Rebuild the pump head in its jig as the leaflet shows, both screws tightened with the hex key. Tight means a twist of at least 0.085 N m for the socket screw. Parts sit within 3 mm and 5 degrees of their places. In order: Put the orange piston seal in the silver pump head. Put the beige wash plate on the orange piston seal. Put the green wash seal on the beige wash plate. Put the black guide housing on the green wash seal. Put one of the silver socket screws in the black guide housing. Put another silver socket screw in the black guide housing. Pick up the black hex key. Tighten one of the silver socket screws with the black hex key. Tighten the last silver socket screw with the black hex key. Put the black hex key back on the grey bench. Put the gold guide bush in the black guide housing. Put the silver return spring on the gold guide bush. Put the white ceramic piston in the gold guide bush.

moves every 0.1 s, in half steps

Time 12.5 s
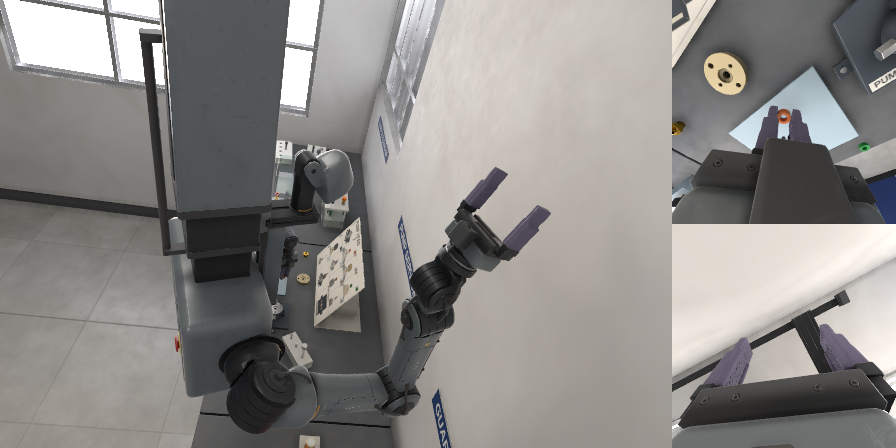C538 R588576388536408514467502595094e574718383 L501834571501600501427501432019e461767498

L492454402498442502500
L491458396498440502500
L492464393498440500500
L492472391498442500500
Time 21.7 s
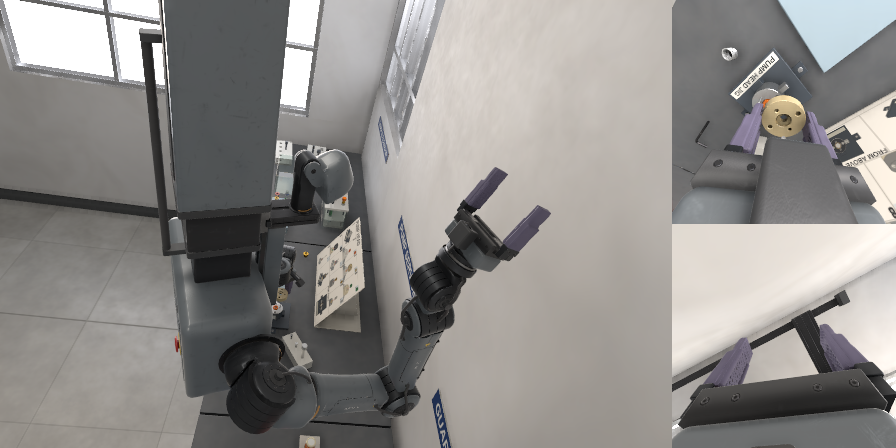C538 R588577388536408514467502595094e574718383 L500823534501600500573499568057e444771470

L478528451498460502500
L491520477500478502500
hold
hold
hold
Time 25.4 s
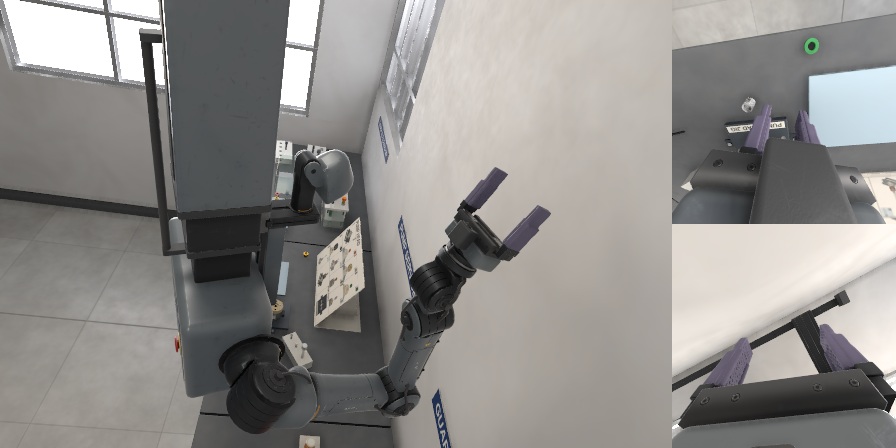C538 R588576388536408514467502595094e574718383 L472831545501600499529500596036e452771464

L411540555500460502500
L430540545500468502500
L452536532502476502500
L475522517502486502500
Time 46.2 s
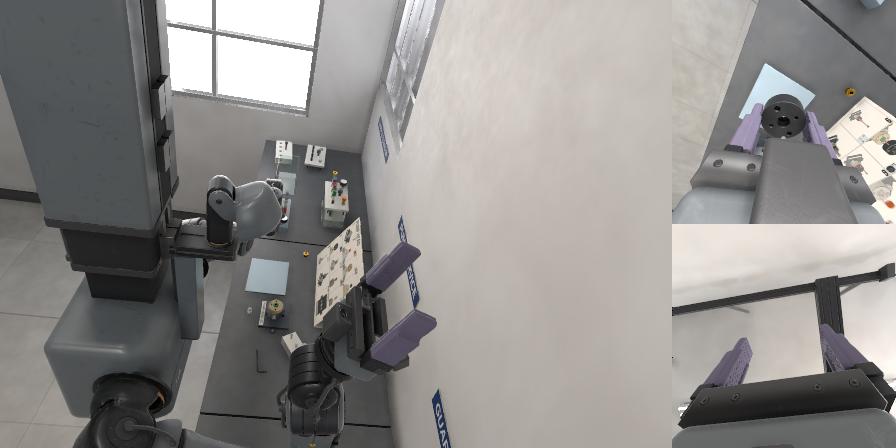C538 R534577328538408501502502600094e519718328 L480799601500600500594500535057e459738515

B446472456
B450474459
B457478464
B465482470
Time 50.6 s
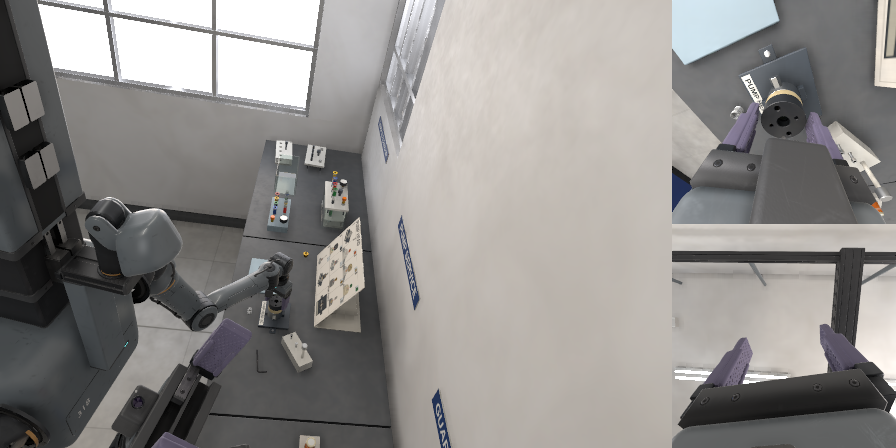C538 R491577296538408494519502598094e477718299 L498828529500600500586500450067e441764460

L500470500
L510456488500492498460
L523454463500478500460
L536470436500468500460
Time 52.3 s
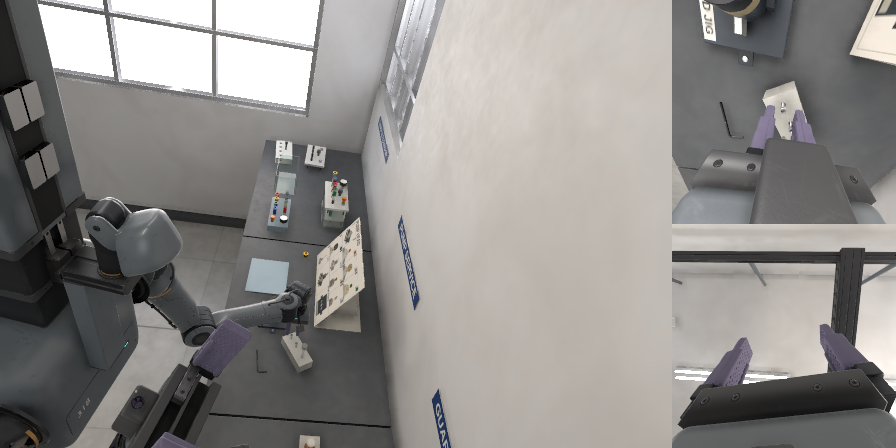C538 R491577296538408494519502598094e477718299 L517828498500600500600500502026e445766448

L498524500
L500522498
L500514500
hold
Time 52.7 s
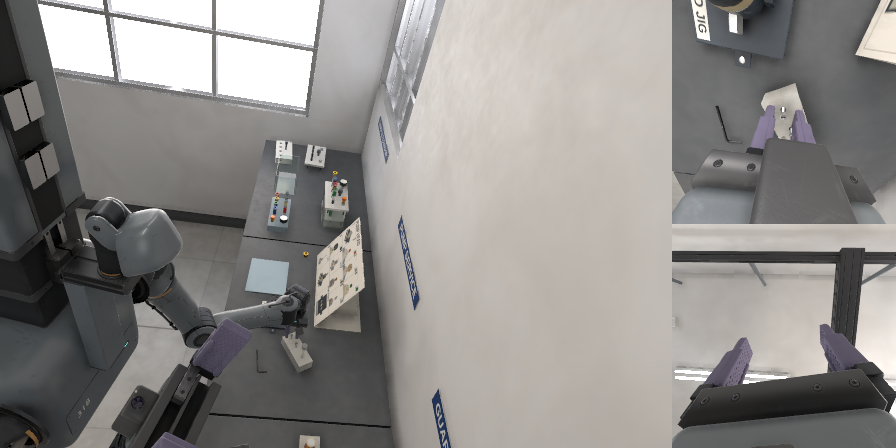C538 R491577296538408494519502598094e477718299 L517833498500600500600500502026e446766446

hold
L500500500500500500474
hold
hold
hold
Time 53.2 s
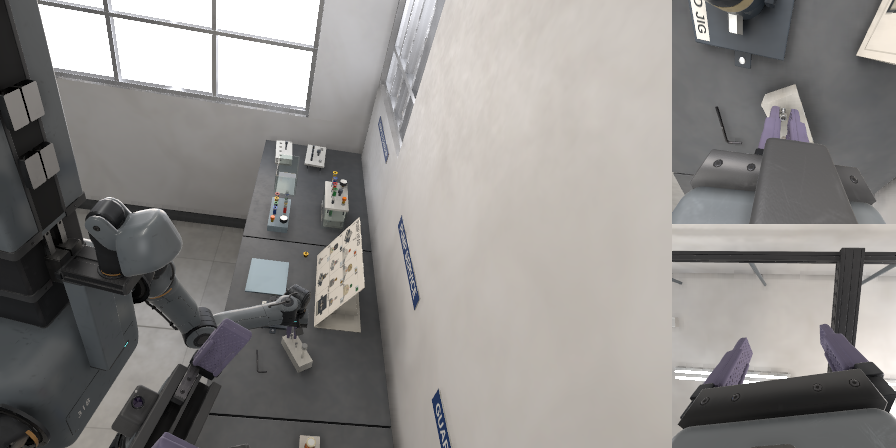C538 R491577296538408494519502598094e477718299 L517833498500600500600500502009e446766446

hold
hold
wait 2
L500480500
L500460500
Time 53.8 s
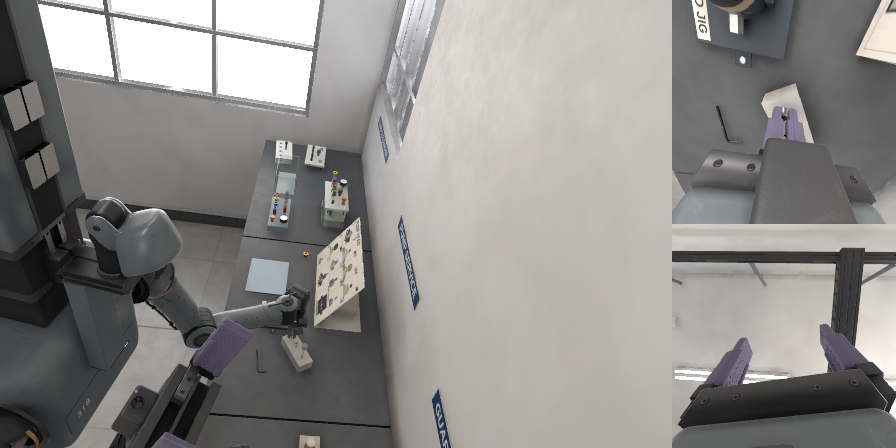C538 R491577296538408494519502598094e477718299 L517831497500600500600500502008e445766447

L500454500
L497454505
L484446530500498500500
L470438561500496500500
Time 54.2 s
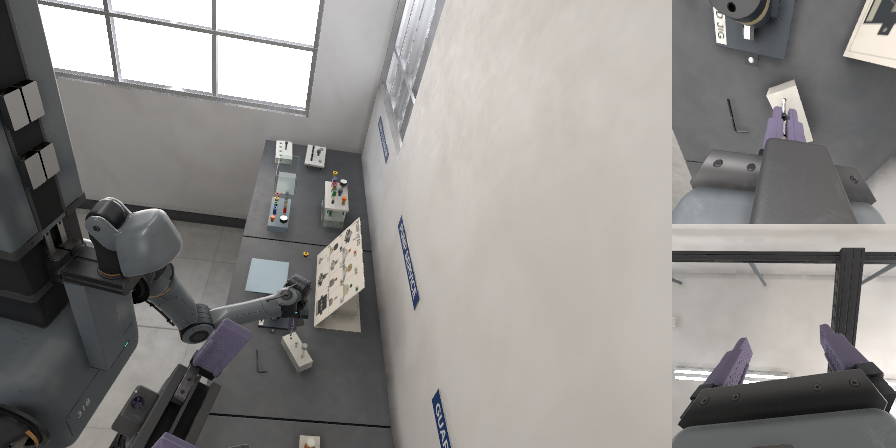C538 R491577296538408494519502598094e477718299 L515820500500600500600500503008e442766451

L458440586498494500500
L451448602498494500500
L447460609500494500500
L446474607500494502500
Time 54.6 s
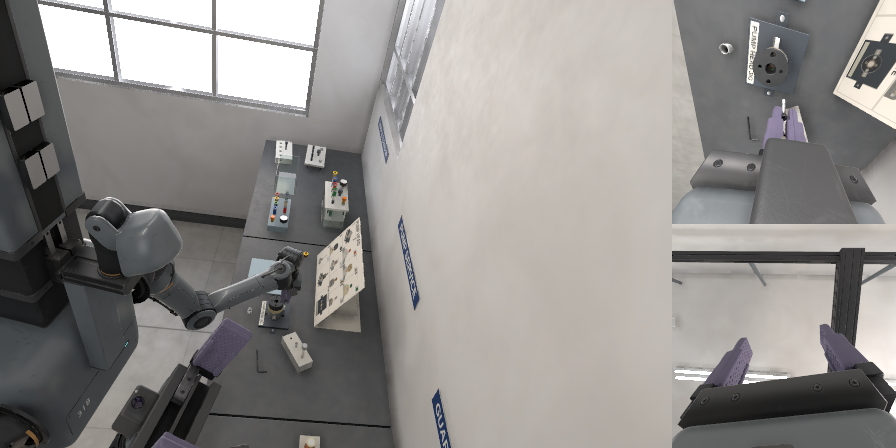C538 R491577296538408494519502598094e477718299 L505808522501600499600499507008e441764462

L458500582502494502500
L472522555502496500500
L486522523
L497508507
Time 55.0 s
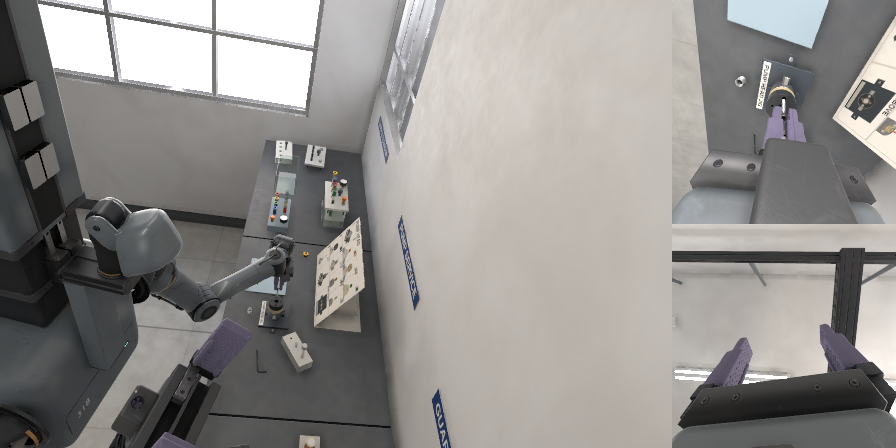C538 R491577296538408494519502598094e477718299 L498811535500600500599500510008e442761466

hold
hold
L500502498
L500506500
L500510500
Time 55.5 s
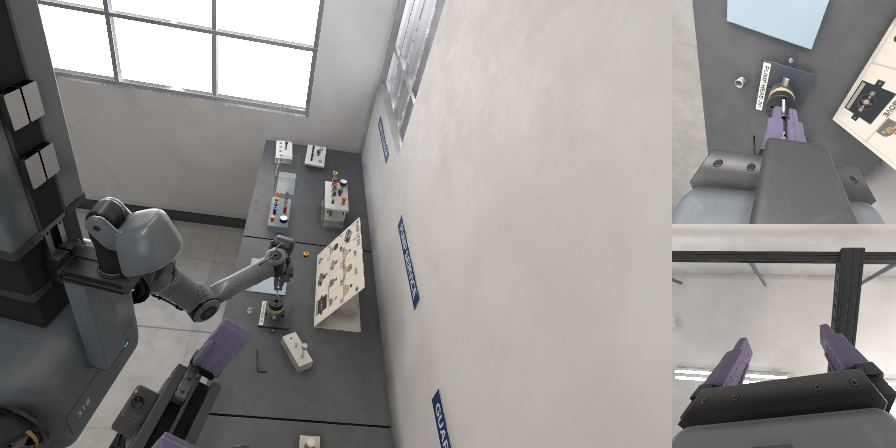C538 R491577296538408494519502598094e477718299 L498811535500600500599500510008e442761466

L502510500
hold
L500502500
hold
hold
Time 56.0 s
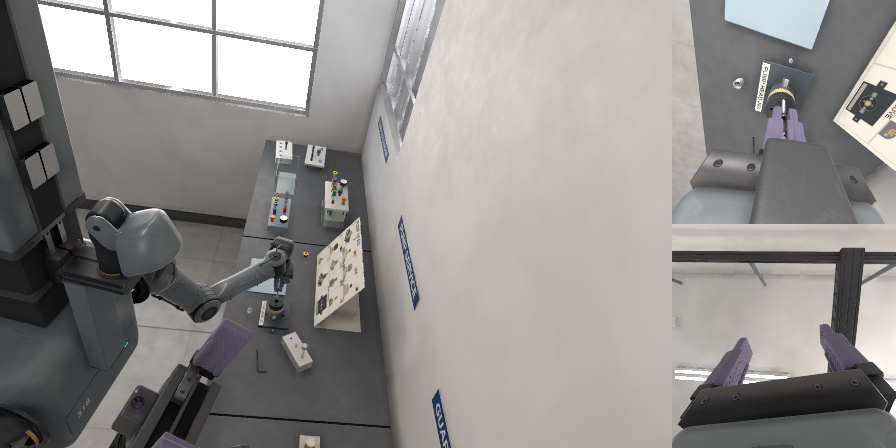C538 R491577296538408494519502598094e477718299 L498813535500600500599500510008e443761466

L500516500
L500534500
L500542498
L500538498500500500500
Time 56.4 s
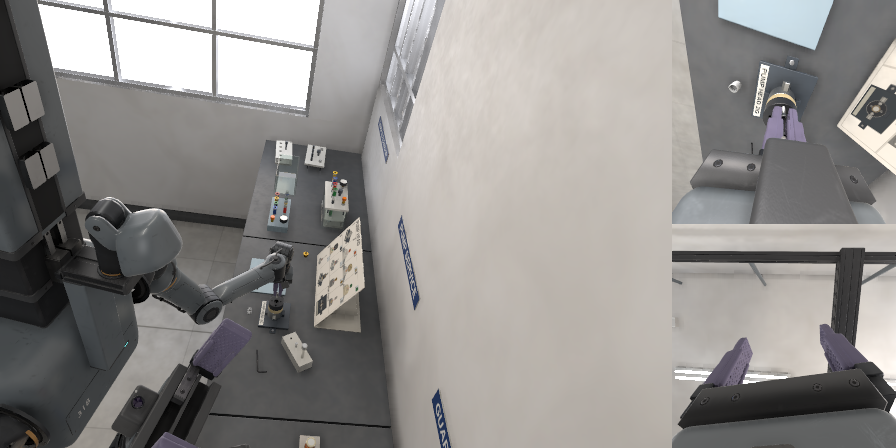C538 R491577296538408494519502598094e477718299 L498819535500600500599500510008e444761464

L500524500
L500510502
hold
L500500500
hold
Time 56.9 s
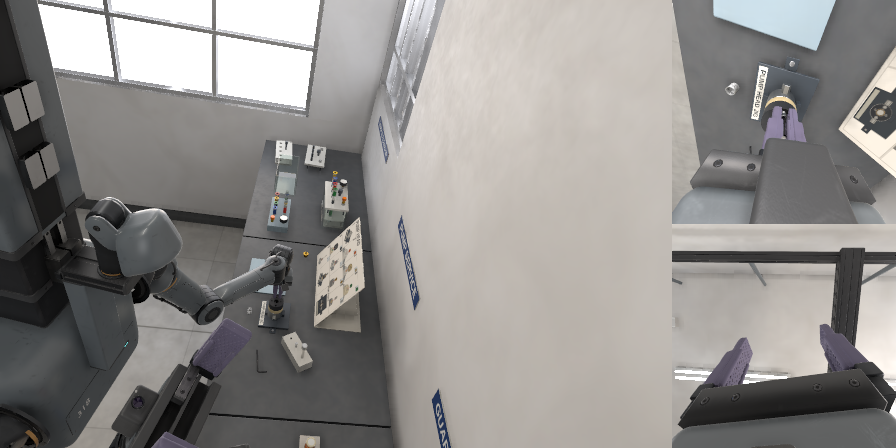C538 R491577296538408494519502598094e477718299 L498822535500600500599500511008e445761464

hold
L500500500500500500512
hold
hold
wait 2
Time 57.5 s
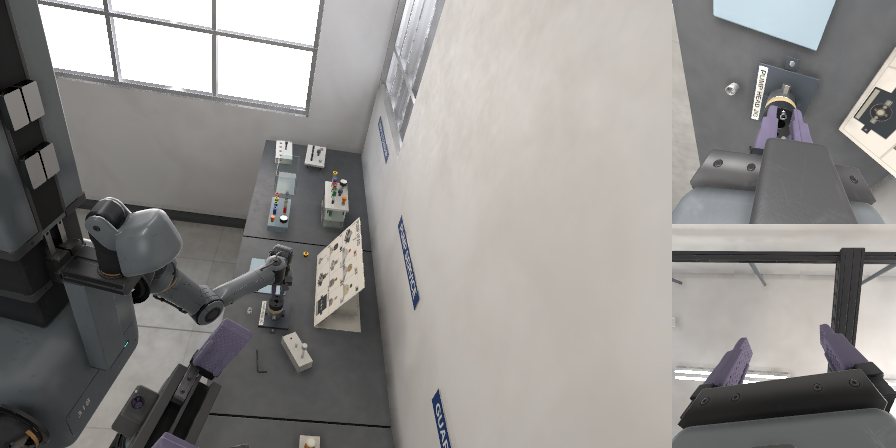C538 R491577296538408494519502598094e477718299 L498822535500600500599500511020e445761464

hold
L500496500
L500488500
L507478486500500500506
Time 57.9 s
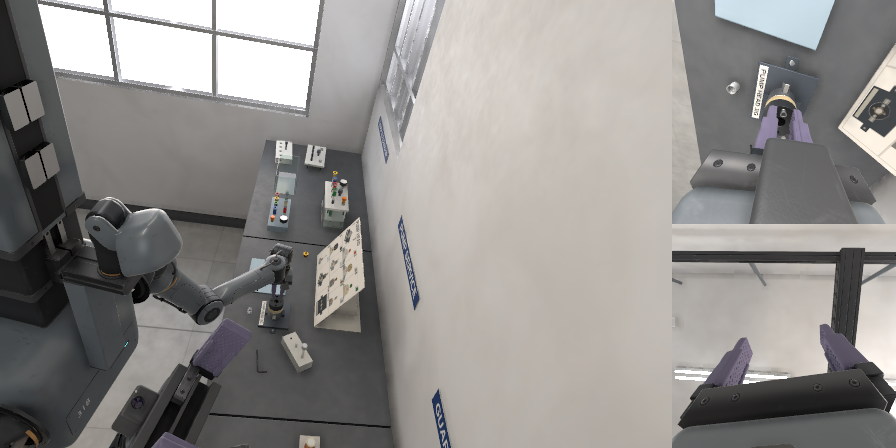C538 R491577296538408494519502598094e477718299 L498820534500600500599500511020e445761464

L522466459500502500500
L537472429500504500500
L547492409500504500500
L551512400498506500500
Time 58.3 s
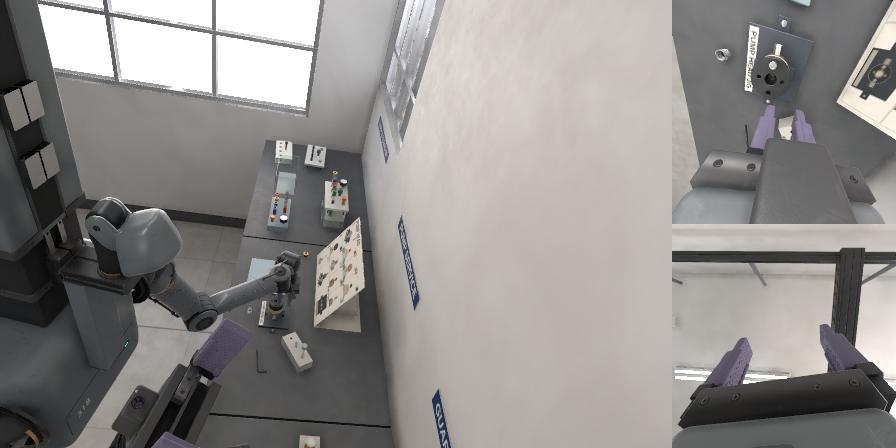C538 R491577296538408494519502598094e477718299 L507817518500600500600500508026e442764459

L553522397498506500500
L553528401500506500500
L553536401
L544540415500504500500
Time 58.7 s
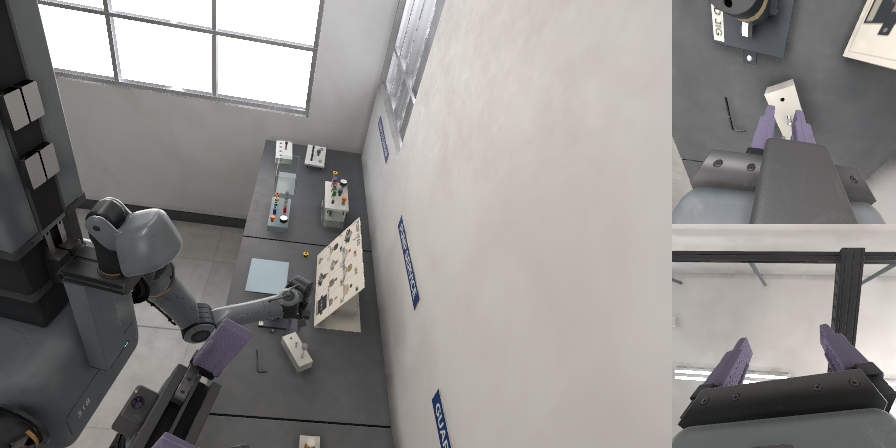C538 R491577296538408494519502598094e477718299 L517822498500600500600500504026e444766450

L532538438500504500500
L519528463
L509512486500502498500
L502502498
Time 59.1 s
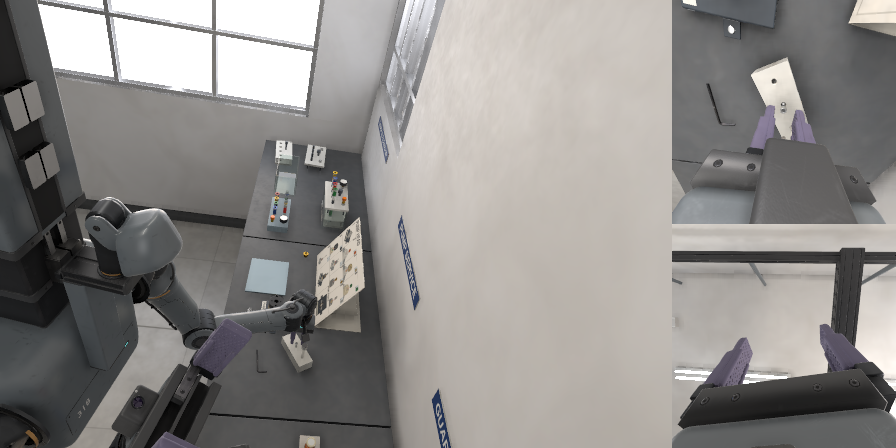C538 R491577296538408494519502598094e477718299 L522828489500600500600500502026e446766445

L498500502500500500500
hold
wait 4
L502498502
hold
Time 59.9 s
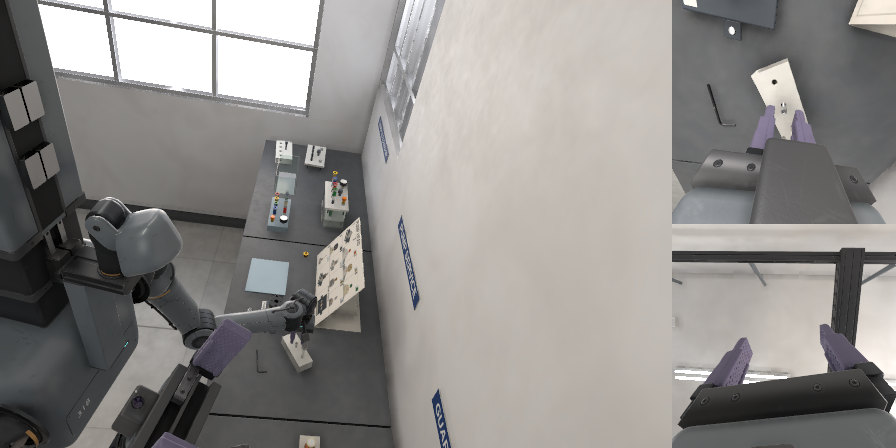C538 R491577296538408494519502598094e477718299 L522828489500600500600500502026e446766445

L500500500
hold
L500504500
L500514500
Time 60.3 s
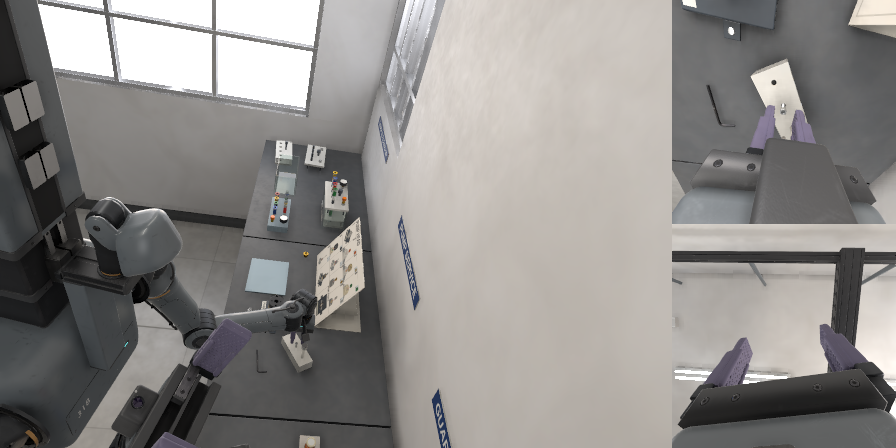C538 R491577296538408494519502598094e477718299 L522829489500600500600500502026e447766445

L498524498
L497522496
L500514498
L500506500
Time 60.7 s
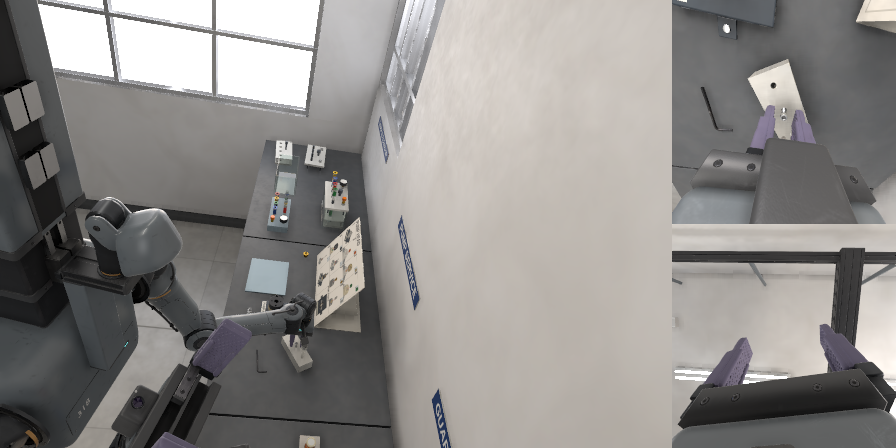C538 R491577296538408494519502598094e477718299 L522833489500600500600500502026e447766444

hold
hold
L500500500500500500474
hold
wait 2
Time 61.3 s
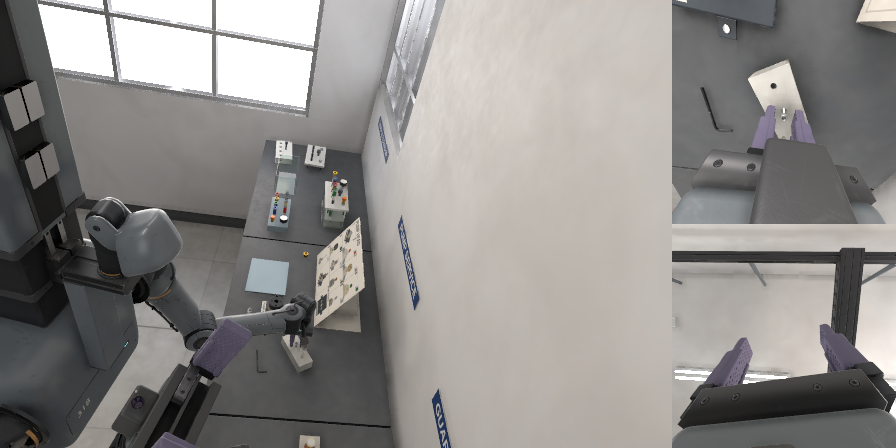C538 R491577296538408494519502598094e477718299 L522833489500600500600500502018e447766444

hold
hold
hold
hold
L500480500
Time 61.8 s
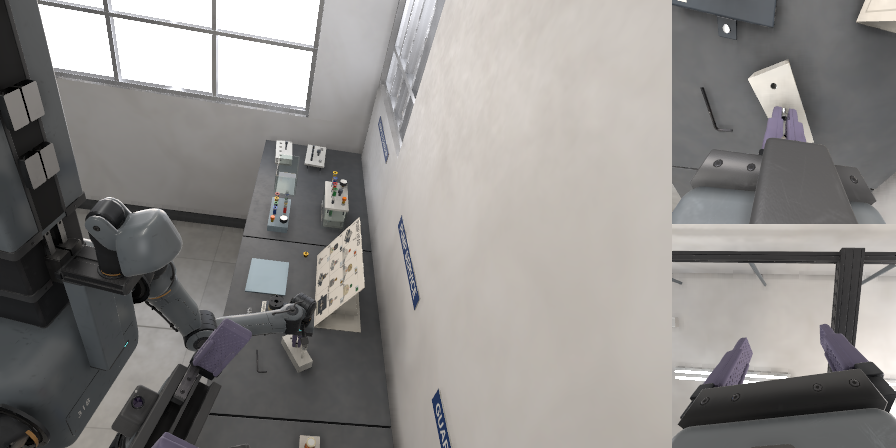C538 R491577296538408494519502598094e477718299 L522833489500600500600500502008e447766444

L500460500
L500454500
L497454505
L479452529500508500500
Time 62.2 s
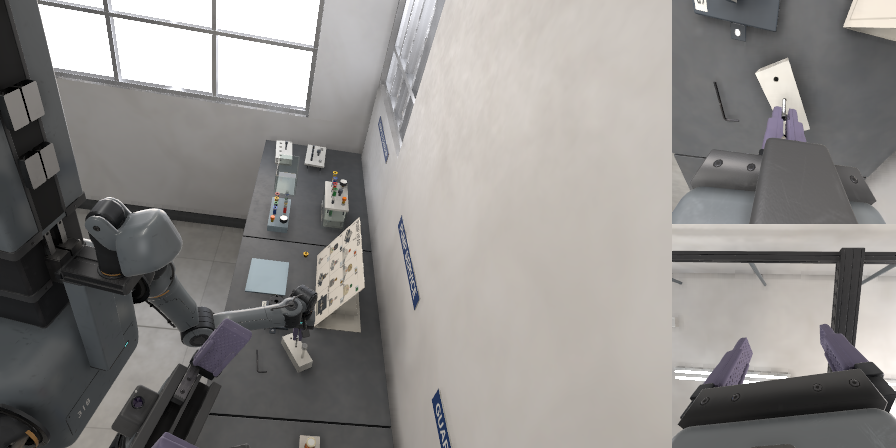C538 R491577296538408494519502598094e477718299 L521822490500600500600500501008e445766447

L461450557500514500500
L445454583500518500500
L439460592498520500500
L434466597500520500500
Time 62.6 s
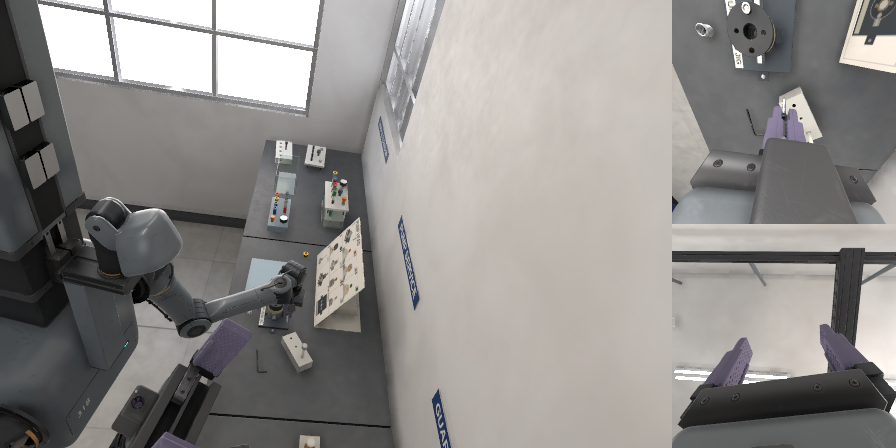C538 R491577296538408494519502598094e477718299 L509812508501600499599499487008e439766454

L436476597500518500500
L445492579500516502500
L463504557500512502500
L481506528
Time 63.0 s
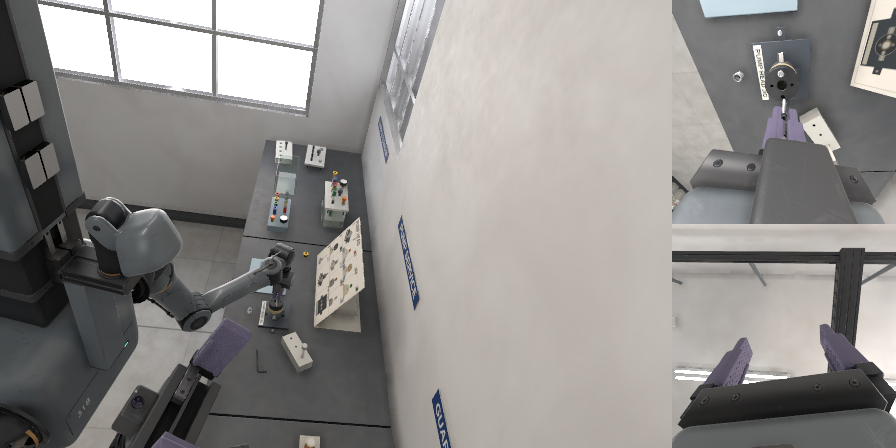C538 R491577296538408494519502598094e477718299 L498811524500600499597500476008e437765459

L496502509502502500500
hold
hold
hold
L500502498
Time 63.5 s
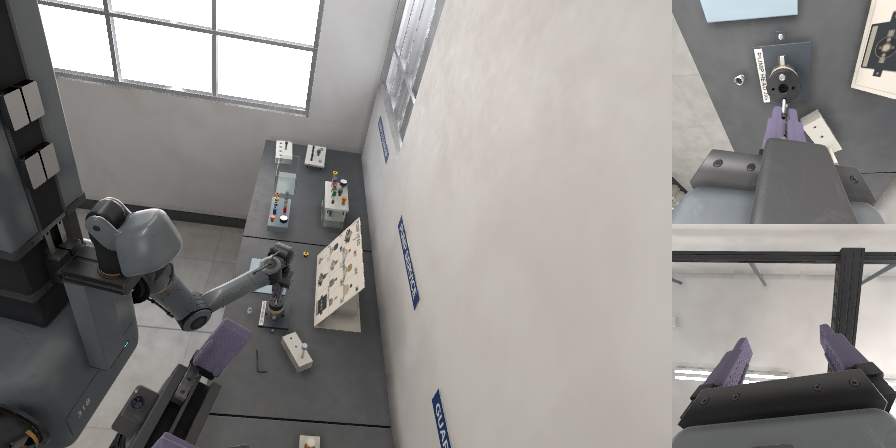C538 R491577296538408494519502598094e477718299 L498811524500600500597500476008e437765460

L500506498498500500500
L500510500
L502510502
hold
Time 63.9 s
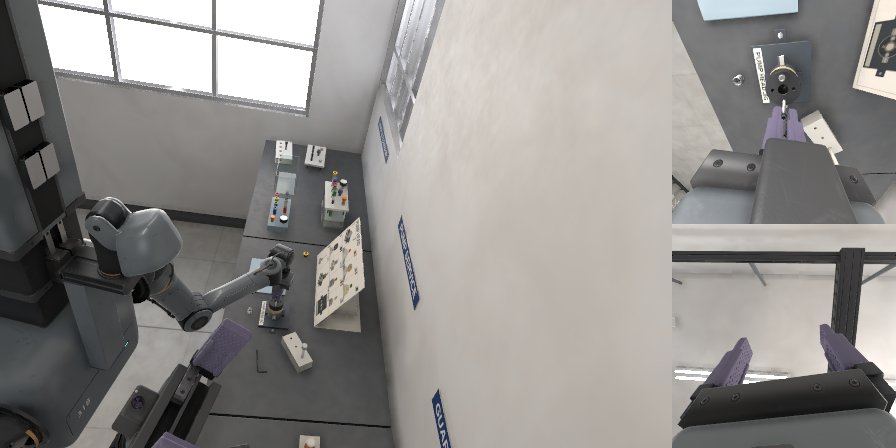C538 R491577296538408494519502598094e477718299 L498813524500600499597500476008e438765459

hold
hold
L500518500
L500536500
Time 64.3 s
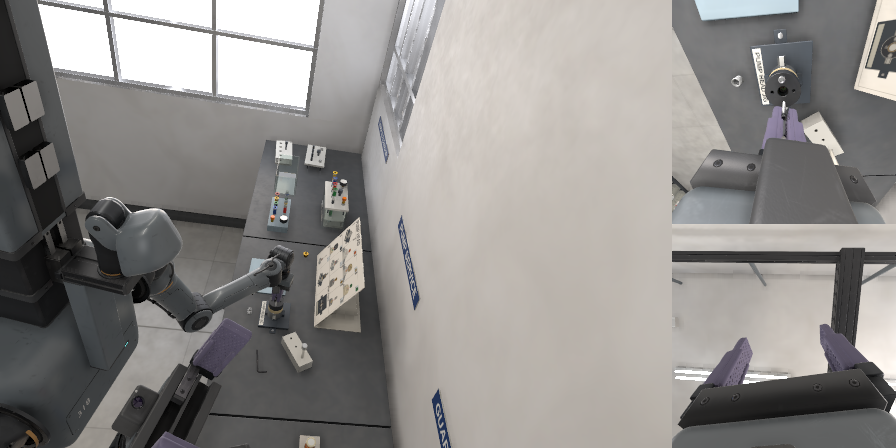C538 R491577296538408494519502598094e477718299 L498816524500600499597500476008e438765459

L500540498
L500536498
L500524500
L500512500
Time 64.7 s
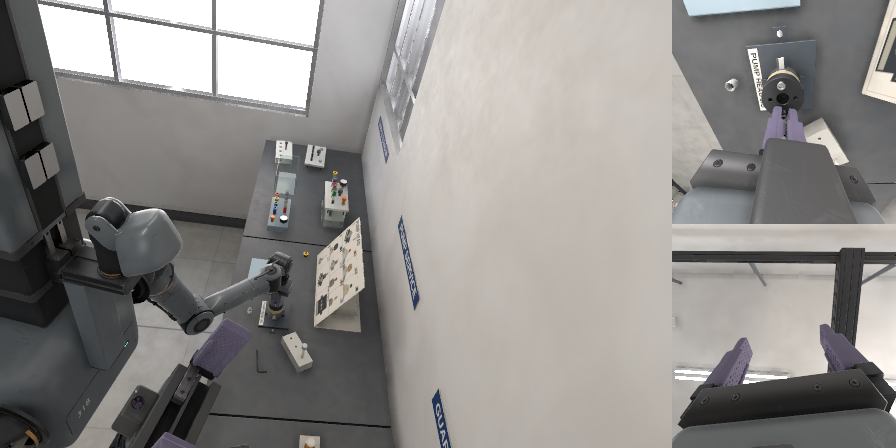C538 R491577296538408494519502598094e477718299 L498822524500600499597500476008e439765457

hold
hold
hold
L500500500500500500512
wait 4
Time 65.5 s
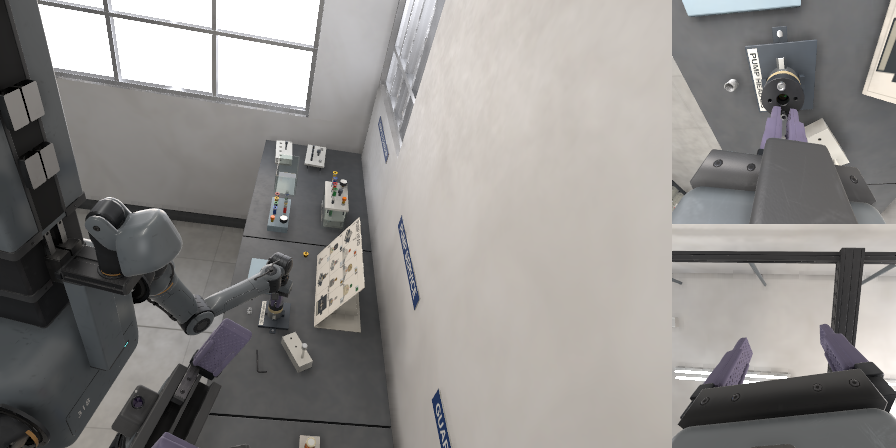C538 R491577296538408494519502598094e477718299 L498823524500600499597500476011e439765457

hold
L500496500
L500486500
L496480482506494499500
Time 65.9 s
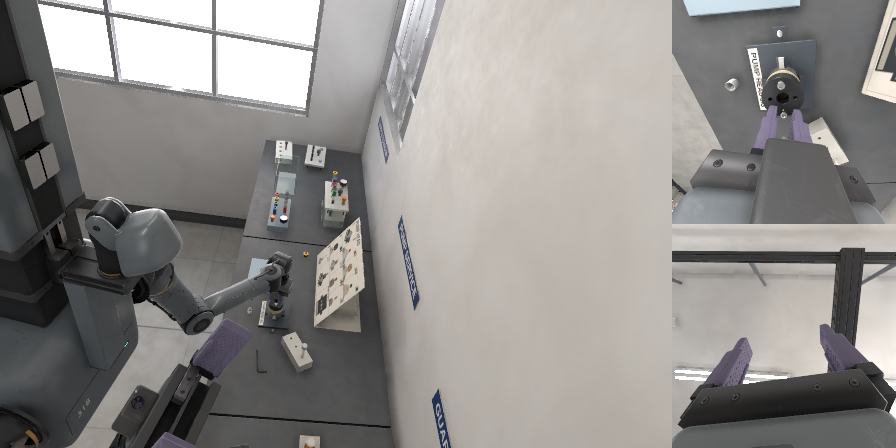C538 R491577296538408494519502598094e477718299 L498821524500600499597500476020e439765457

L492478449516486497500
L488494413524482497500
L486520393530478496500
L483540387530476496500
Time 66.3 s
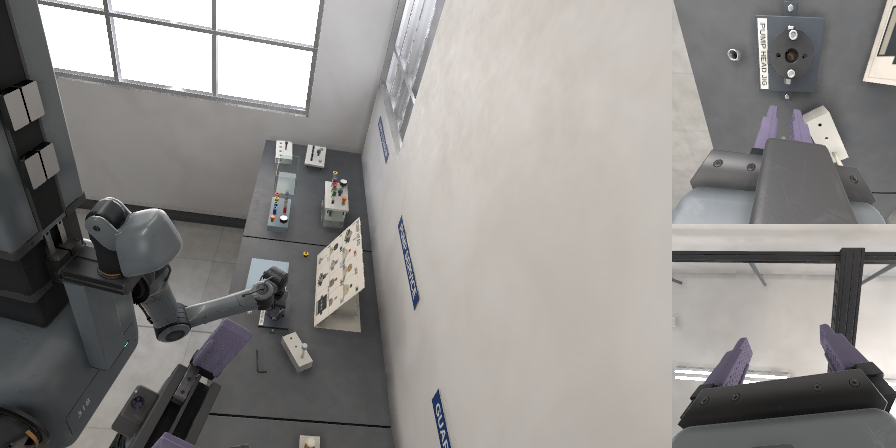C538 R491577296538408494519502598094e477718299 L496820507501599517599500489020e421770451

L483548387528476498500
L485550395528478498500e447478570
L486554401527480501500e484470589
L483556408525480501500e525470585
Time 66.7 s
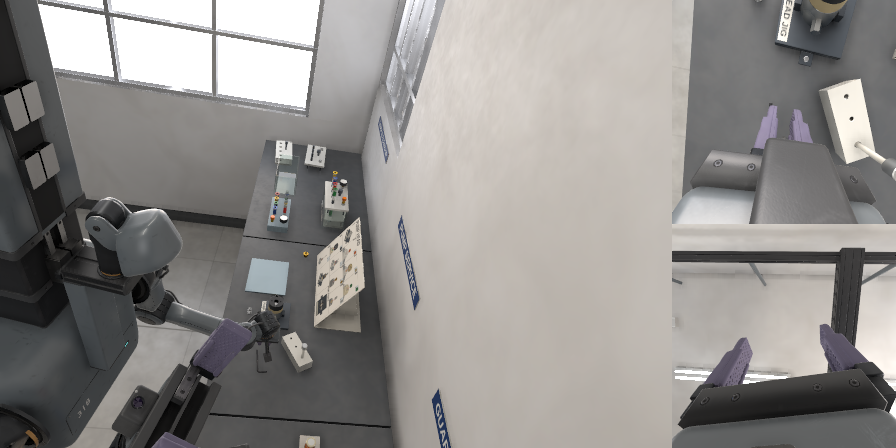C538 R491577296538408494519502598094e477718299 L492832483497592538600500506020e409765464

L486552429523482501500e549480551
L492544453517486503500e553492518
L497524476e531500500
L501504494502498500500
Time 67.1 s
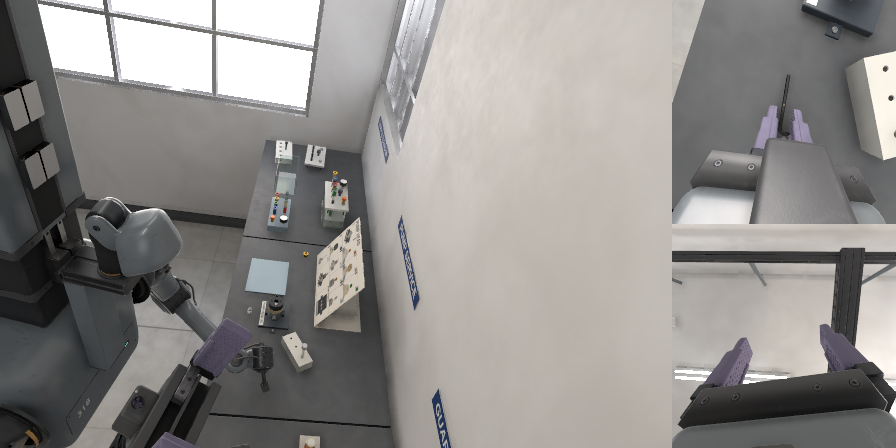C538 R491577296538408494519502598094e477718299 L490841471492587549599500516020e419763471

L500498502
hold
hold
L500502500
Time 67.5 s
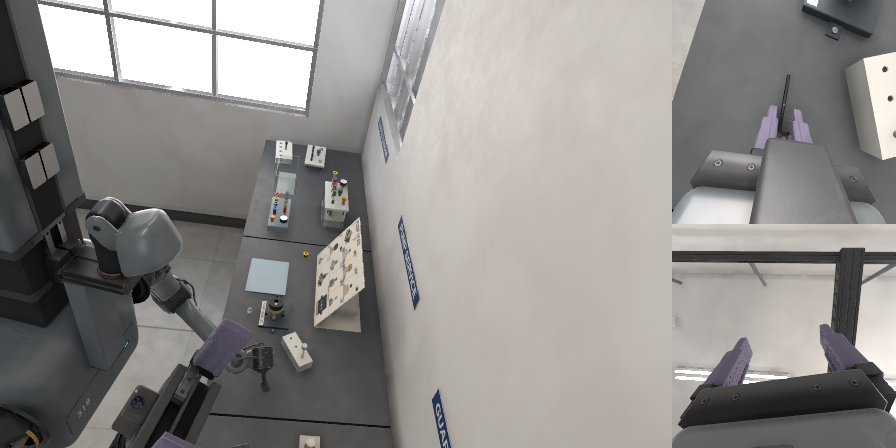C538 R491577296538408494519502598094e477718299 L490841472492586550599500517020e419763471

L501512504
L499522504498502500500
L498520502
L498512500
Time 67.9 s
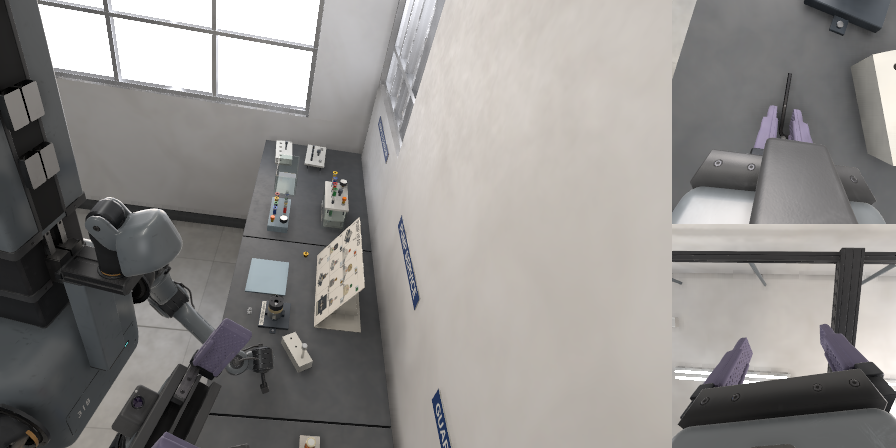C538 R491577296538408494519502598094e477718299 L489844472492587549599500516020e418764468

L502504500
hold
hold
L500500500500500500480
hold
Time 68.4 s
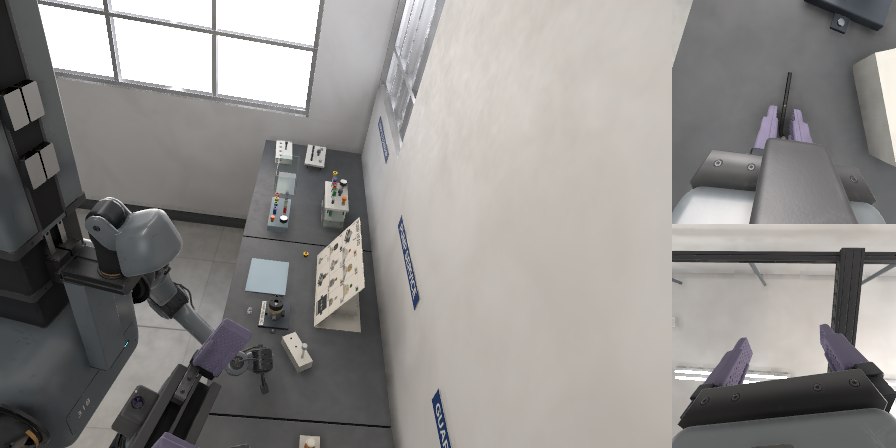C538 R491577296538408494519502598094e477718299 L489845472492587549599500516020e418765468

hold
hold
hold
hold
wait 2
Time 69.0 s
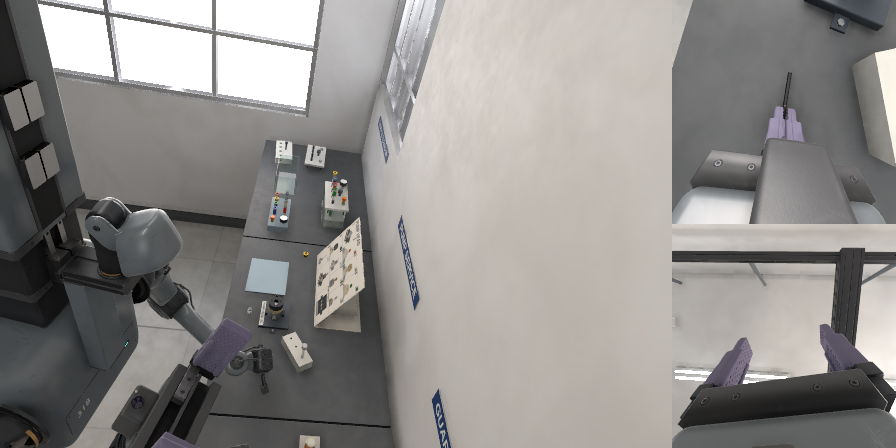C538 R491577296538408494519502598094e477718299 L489845472492587549599500516005e418765468

L500486500
L500474500498498498500
L507468505481482496500
L514466507463466491500
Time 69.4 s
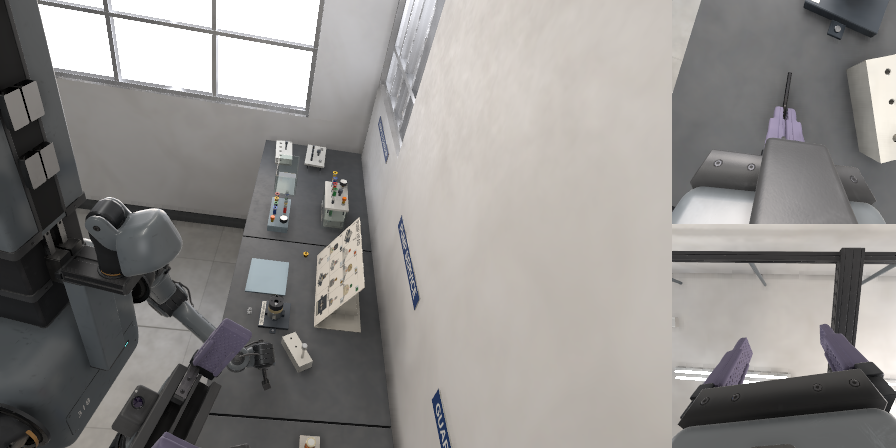C538 R491577296538408494519502598094e477718299 L490841472492588546598499518005e415765467

L515468511456458486500
L520468518455454481500
L523466524456452476500
L528466527458450472500
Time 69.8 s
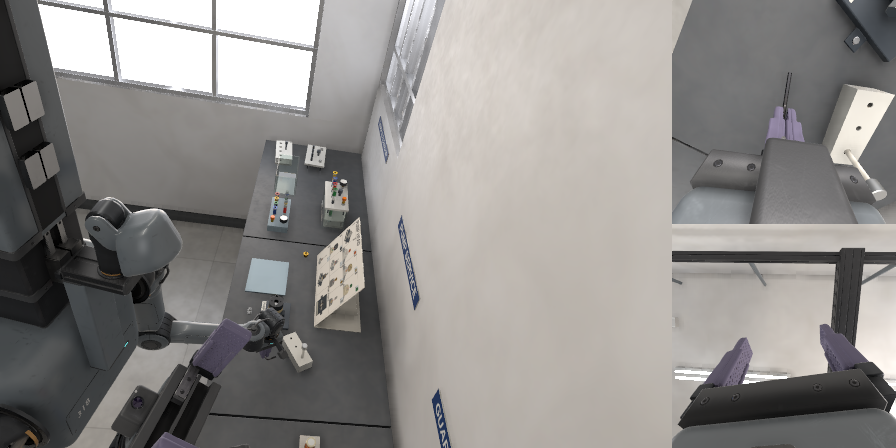C538 R491577296538408494519502598094e477718299 L495833476497600506584500554005e416771440

L533466530460450465500e602494398
L535464532461448461500e625480421
L537466533465450460500e635466444
L538468537471452457500e644450466
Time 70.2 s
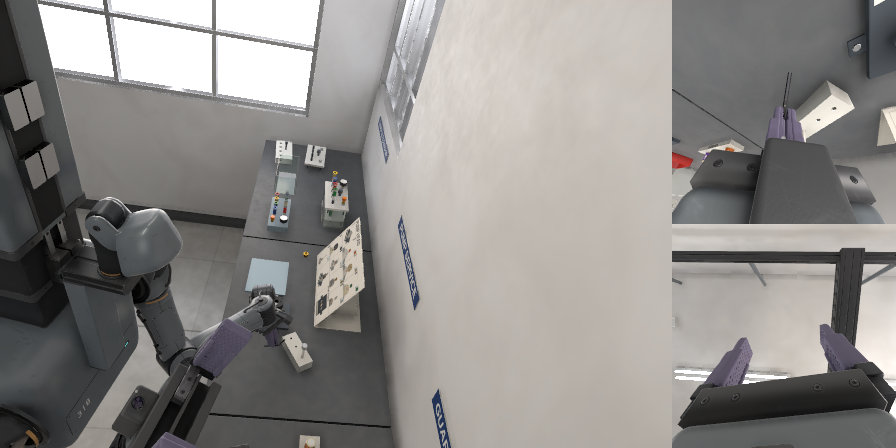C538 R491577296538408494519502598094e477718299 L502825482529594480558499582005e442767421

L539468539475452456500e647434488
L539470539481456457500
L535476540486460460500
L530482539488462462500
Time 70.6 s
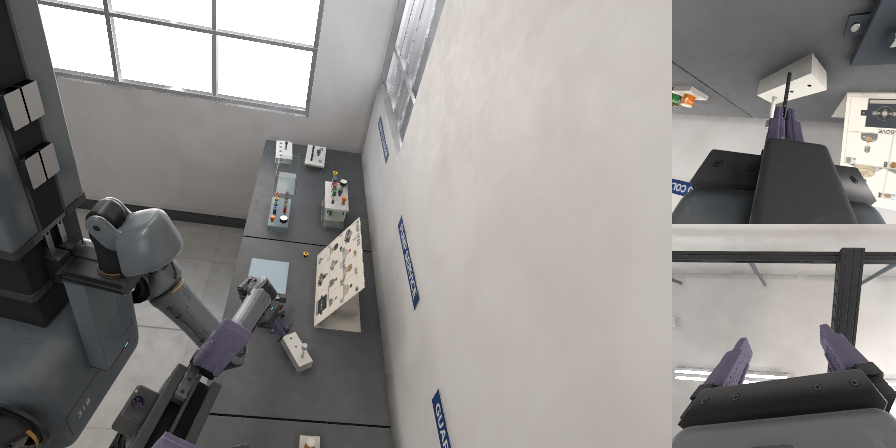C538 R491577296538408494519502598094e477718299 L509820489561577481531499595005e473750421

L526488538490462463500
L521502531494464462500
L515516522497468466500
L510512510498480480500
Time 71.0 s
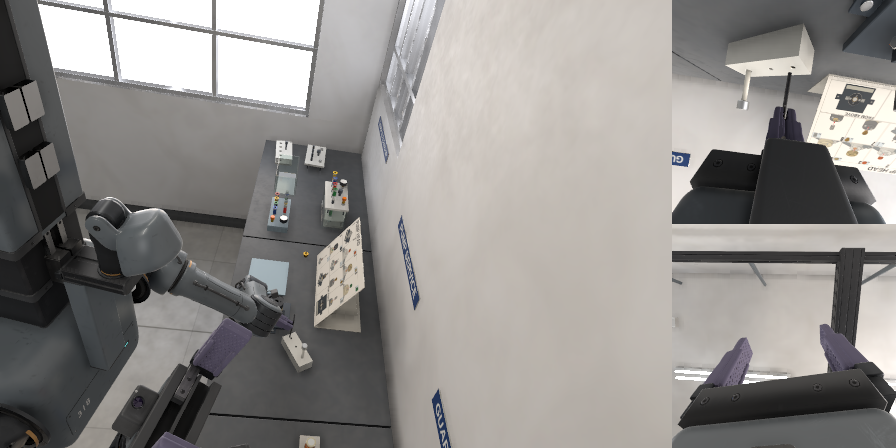C538 R491577296538408494519502598094e477718299 L515819497586551500500499600005e490731440

hold
L499502496498498500500
hold
hold
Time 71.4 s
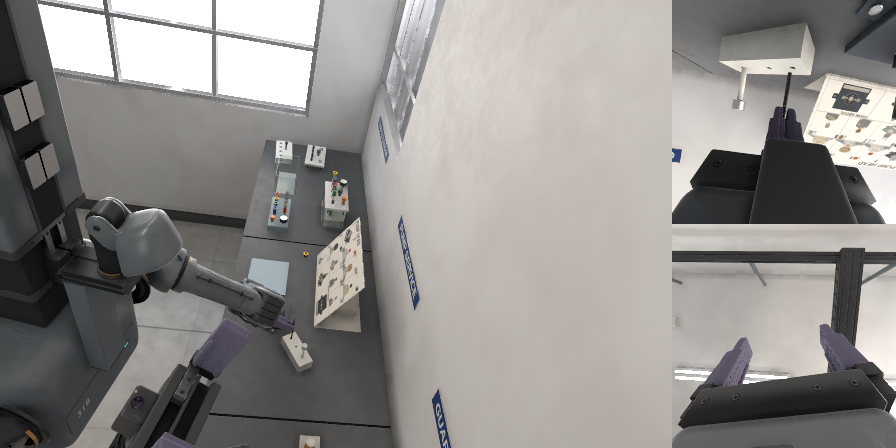C538 R491577296538408494519502598094e477718299 L515820497587549503497500600005e491729442

hold
hold
L498504500
L498508502
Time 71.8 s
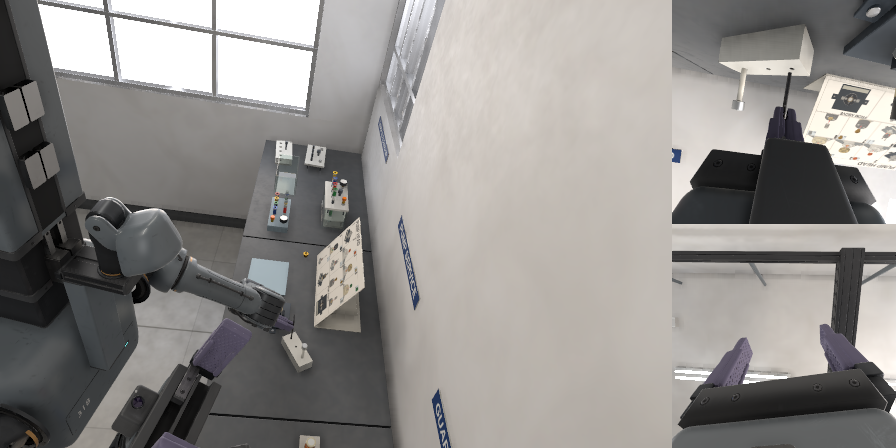C538 R491577296538408494519502598094e477718299 L515820497587549503497500600005e491729442

L498510502
L500510500
hold
hold
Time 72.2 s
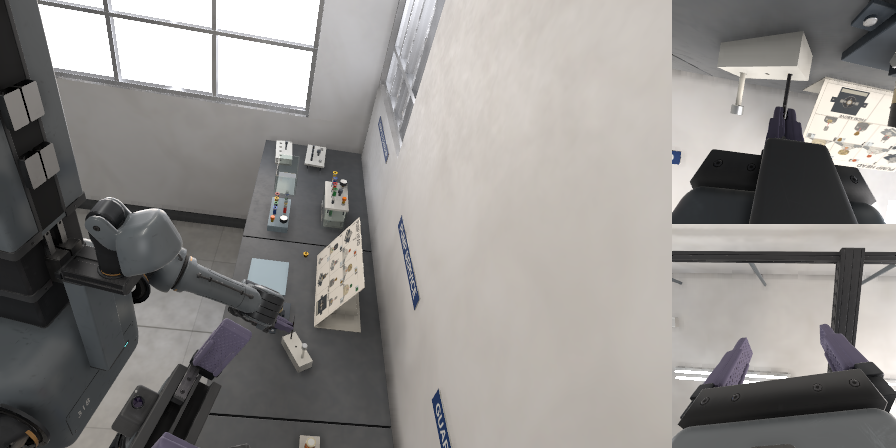C538 R491577296538408494519502598094e477718299 L515822498587549503497500600005e490730444

L500500500
hold
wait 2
L500510500
L500522500
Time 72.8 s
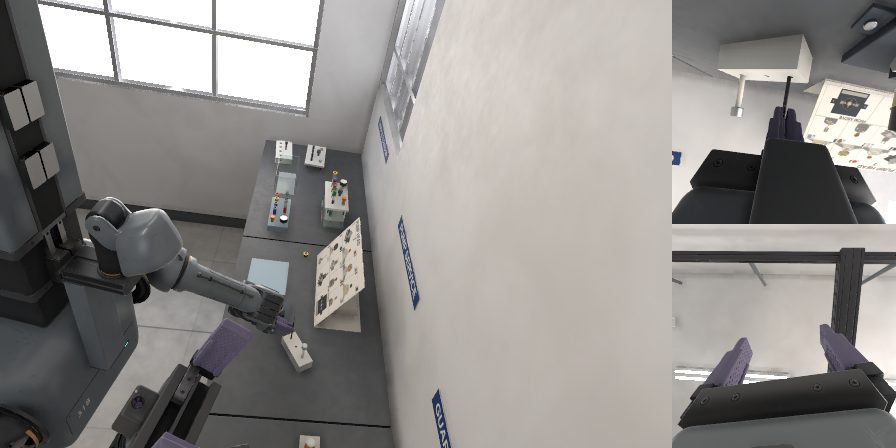C538 R491577296538408494519502598094e477718299 L515823498587549503497500600005e490730444

L498528500
L500528500
L500524500
L500516500500500500519
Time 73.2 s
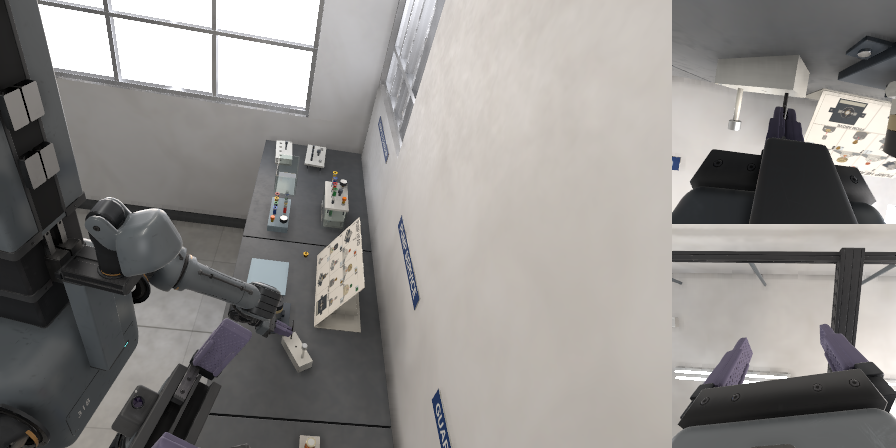C538 R491577296538408494519502598094e477718299 L515829498587549503497500600005e488732449

L500508500
hold
hold
hold
hold
